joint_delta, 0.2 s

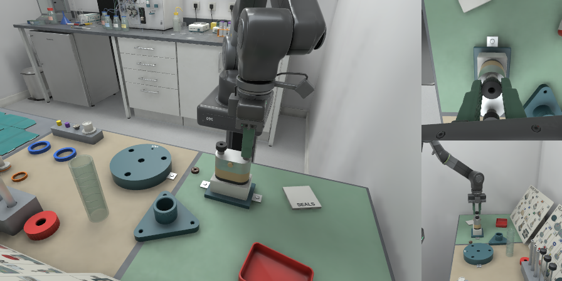R joints -25 34 91 0 55 -72, 513 136 991, 0 0 -100, 99 11 0, 24. Torso joints 500. Base. Camera 940 200 1279, -80 -27 -54, -34 94 2

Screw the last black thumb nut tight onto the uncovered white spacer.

R501505501500494519477
